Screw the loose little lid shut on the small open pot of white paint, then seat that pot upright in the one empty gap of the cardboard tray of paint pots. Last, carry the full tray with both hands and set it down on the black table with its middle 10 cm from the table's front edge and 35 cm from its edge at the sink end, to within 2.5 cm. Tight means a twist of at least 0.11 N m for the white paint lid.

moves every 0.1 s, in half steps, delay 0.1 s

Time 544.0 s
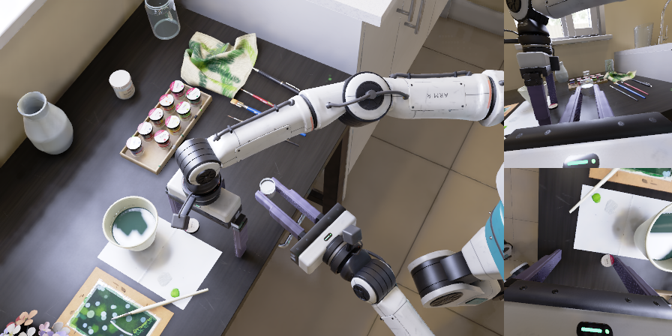C560 R461783366495600494414499552128e532720400 L488764383430500571571500570028e582790282

R518504490507500496500
R515504490506500497500
R510504493504500498500
hold
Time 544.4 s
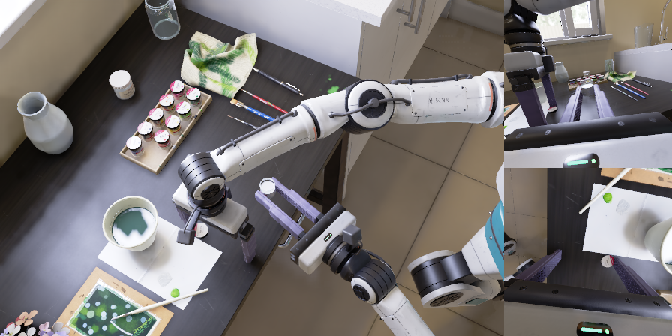C560 R465783364499600499414500552127e533720397 L488764383430500571571500570028e582790282

hold
R501502499500500500460
R500500497500500500460
R499500499500500500460
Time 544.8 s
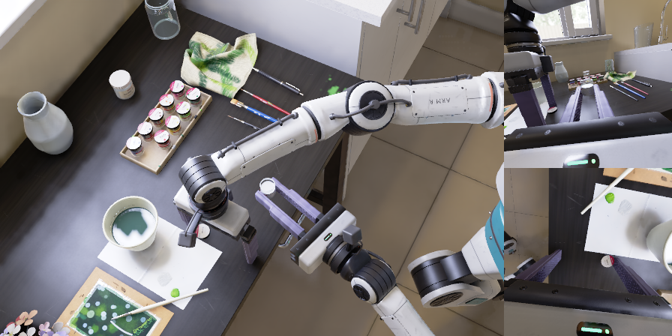C560 R466783363500600500414500551128e533720396 L488764383430500571571500570028e582790282

hold
R499500501500500500460
R499500501500500500460
R499500501500500500460
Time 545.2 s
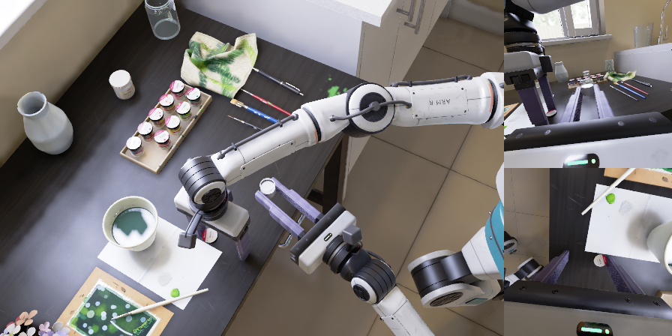C560 R465783363500600500414500551087e533720396 L488764383430500571571500570028e582790282

R499500501500500500460
R500500500500500500460
R501500499500500500470
hold
